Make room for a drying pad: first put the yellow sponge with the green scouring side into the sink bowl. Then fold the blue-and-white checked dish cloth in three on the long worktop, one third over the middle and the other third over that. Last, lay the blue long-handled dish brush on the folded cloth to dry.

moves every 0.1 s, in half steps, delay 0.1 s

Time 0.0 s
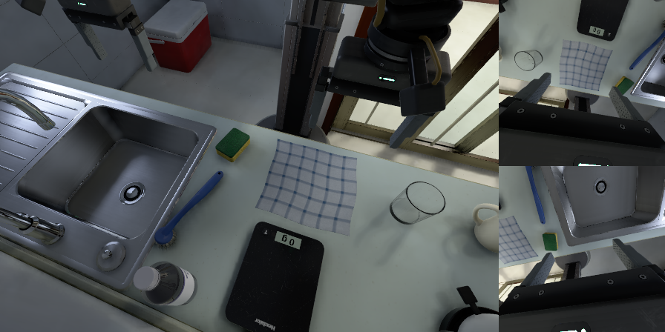C559 R436572357500600500406500534110e422489416 L539572308500600500406500534110e589490344

hold
R506506501500490500500
R516516500500474500500
R524528500500460500500
R532536499500446500496
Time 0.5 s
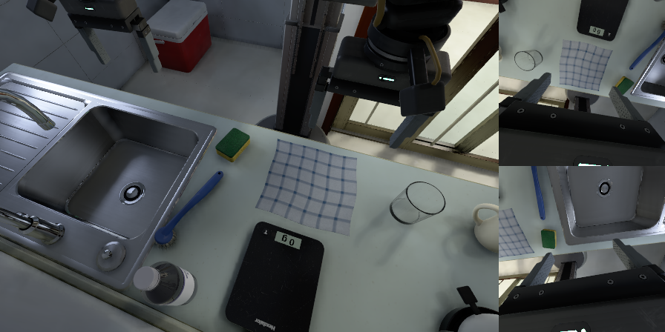C559 R439575357500600500402500522110e422489415 L539572308500600500406500534110e589490344

R536540500500440500500
R538542502500438500500e512508481
R538542500500436500500e512510481
R536540500500436500497e504526478
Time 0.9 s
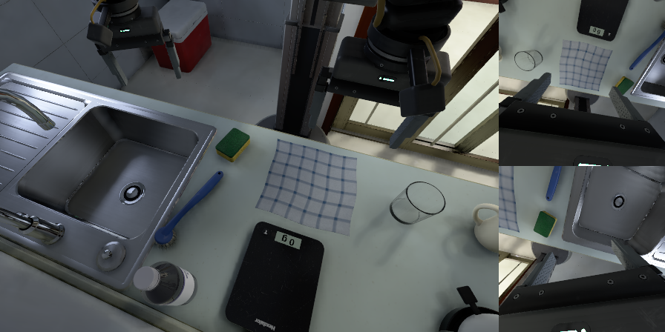C559 R446584357500600500403500476106e424492411 L539572308500600500406500534110e589490344

R536542500500438500500
R536542500500438500500
R536540502500438500500
R538540502500438498497
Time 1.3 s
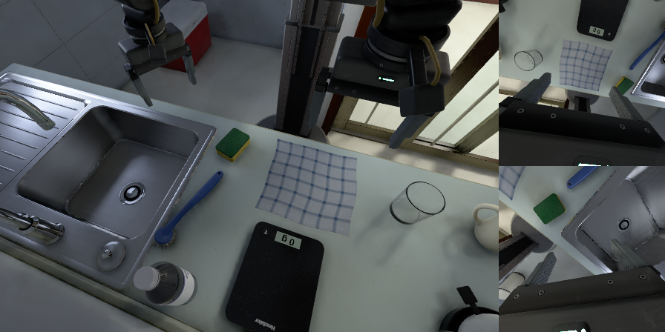C559 R453592357500600500421500438103e426497406 L539572308500600500406500534110e589490344

R538540500500438498500
R536542500500438500500
R536542502500438500500e514532475
R536542500498438500497
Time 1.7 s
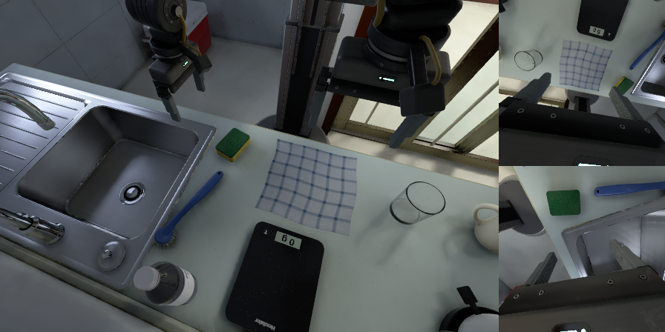C559 R463602357500600501464500407100e430501400 L539572308500600500406500534110e589490344

R538542500498436500500
R536540500500438500500
R536540500500438500500
R536540500500438500497e533516475
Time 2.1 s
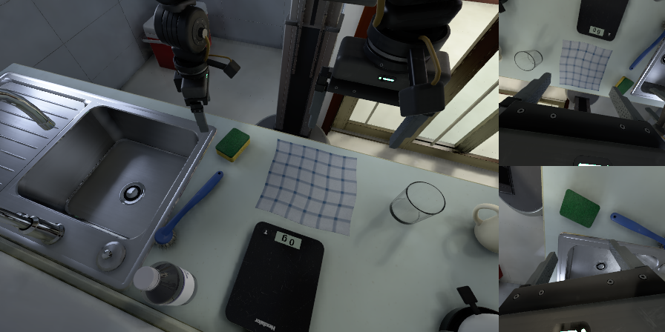C559 R471612357500600500511500401097e435507395 L539572308500600500406500534110e589490344

R538542502500436500500e526528476
R538542502500436500500e522536478
R536542500500438500500
R534538499498440500500
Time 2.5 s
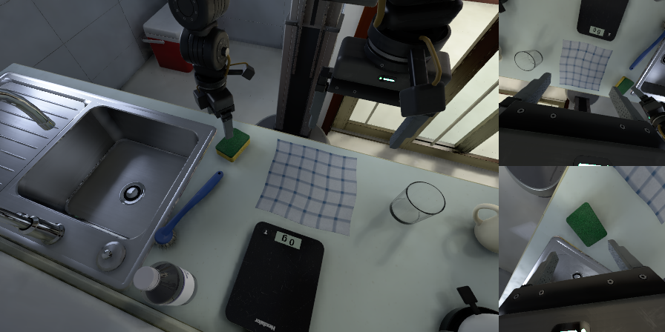C559 R479621357500600500556501417094e441513389 L539572308500600500406500534110e589490344

R530532501498450498500
R522524500500462500497e511532489
R514516501500476500497e503528494
R504506500500492500497
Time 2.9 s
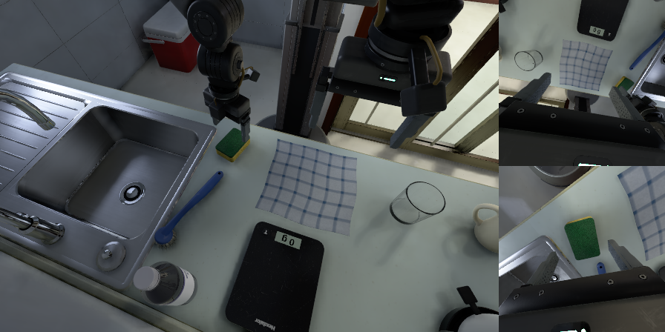C559 R485627357500600500581500441091e446519386 L539572308500600500406500534110e589490344

hold
hold
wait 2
R500504500
R498520498
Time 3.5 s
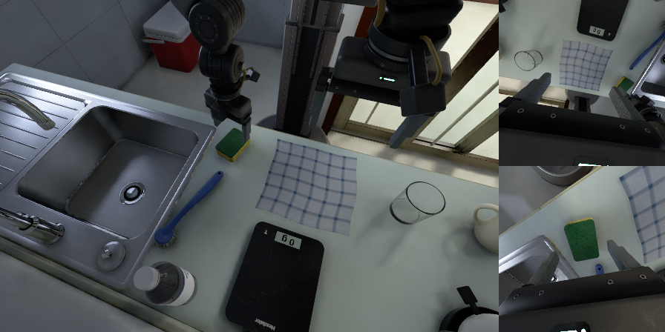C559 R485628356500600500582500442091e446520386 L539572308500600500406500534110e589490344

R498538496
R499554494
R499562494
R498552496e500550496
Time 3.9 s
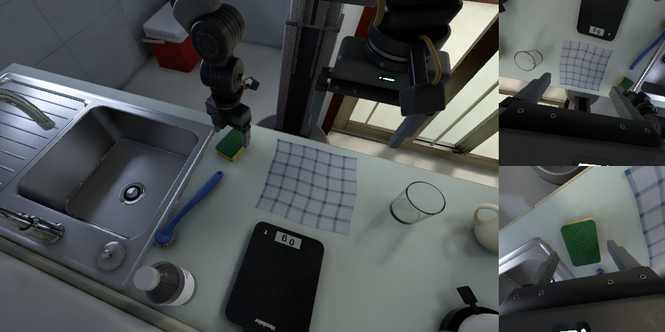C559 R485635356500600500582500442091e447527384 L539572308500600500406500534110e589490344

R500534500e494544501
R500516502
R500504500
hold
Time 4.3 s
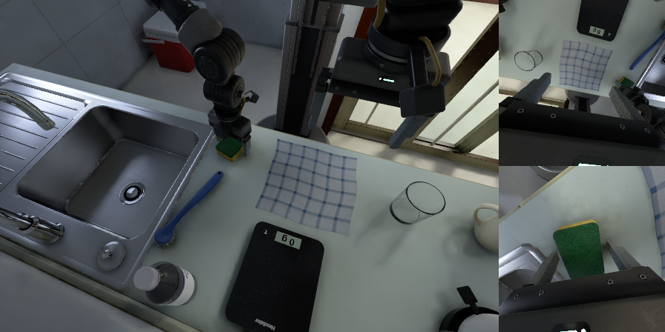C559 R484644355500600500582500442091e447535384 L539572308500600500406500534110e589491344

R500500500500500500461
R500500500
hold
hold
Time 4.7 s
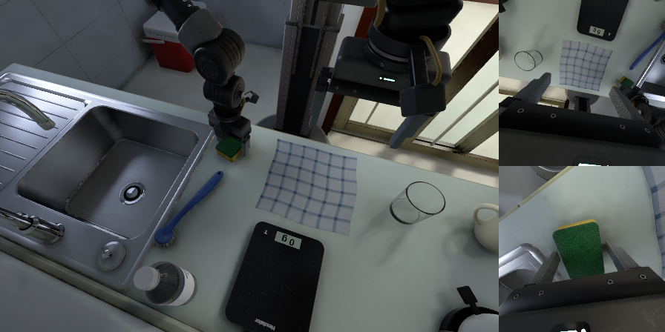C559 R484644355500600500582500442080e447535384 L539572308500600500406500534110e589491344

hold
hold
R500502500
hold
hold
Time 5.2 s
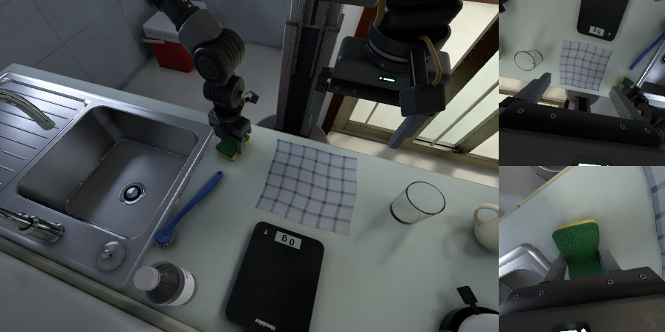C559 R484644355500600500582500442053e447535384 L539572308500600500406500534110e589491344

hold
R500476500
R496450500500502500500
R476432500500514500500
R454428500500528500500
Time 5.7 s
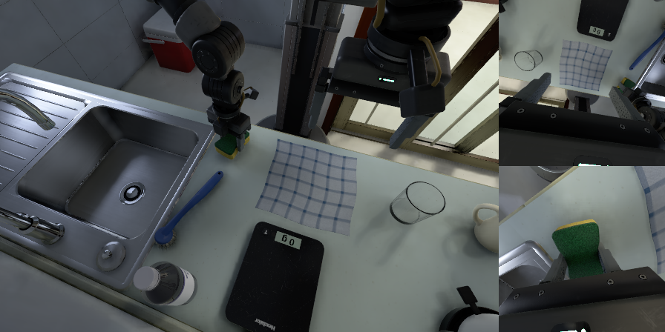C559 R484639355500600500581500442055e446532385 L539572308500600500406500534110e589491344

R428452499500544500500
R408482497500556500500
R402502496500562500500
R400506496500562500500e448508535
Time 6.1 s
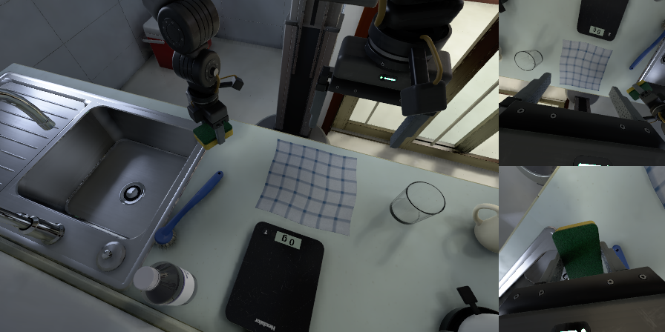C559 R470628355500600500560500420064e434525392 L539572308500600500406500534110e589491344

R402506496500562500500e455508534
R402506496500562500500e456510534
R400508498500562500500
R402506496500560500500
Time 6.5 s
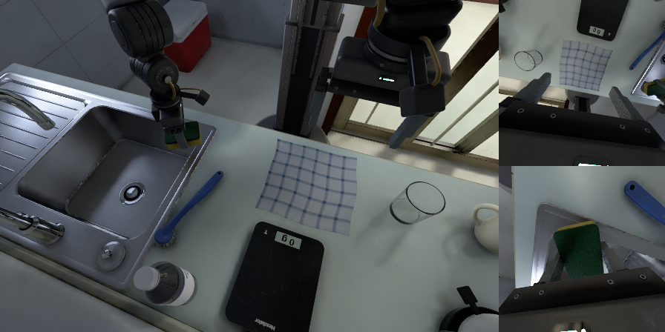C559 R448630354500600500516500401065e423528399 L539572308500600500406500534110e589490344

R404506497500558502500
R410506497500556502500
R428504497500546500500
R450502499500532500500
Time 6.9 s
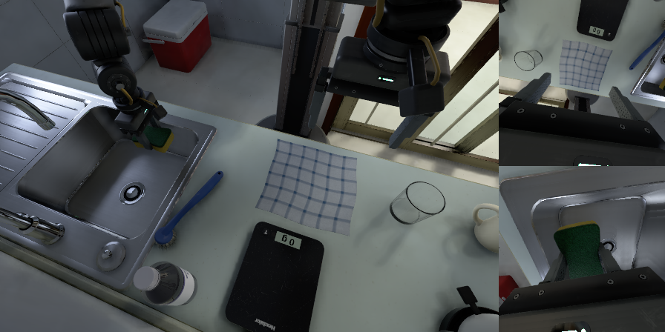C559 R427631353500600500471500404053e416531405 L538572308500600500406500534110e589490344

R476500500500516502500
R494500499
hold
hold
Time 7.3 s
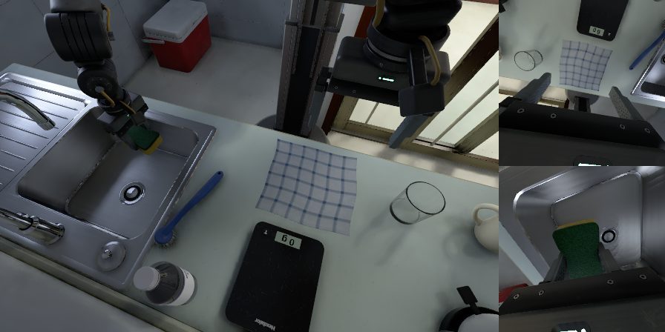C559 R420632353500600500457500410053e415533407 L539572308500600500406500534110e589490344

R500524500
R500554500
R500580500
R500596498 L500500500
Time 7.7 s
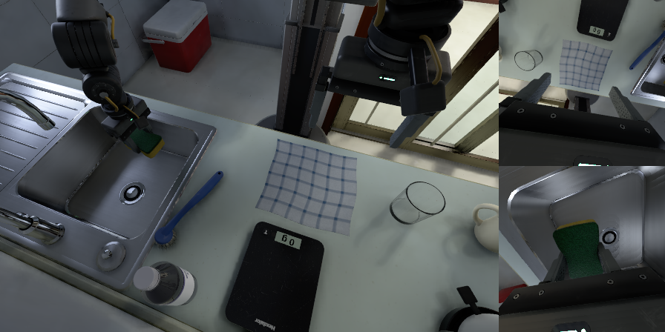C559 R420637353500600500458500409053e416537406 L539572308500600500406500534110e589490344

R500604502e528568485
R500604502
R500602500498500500500
R500600500
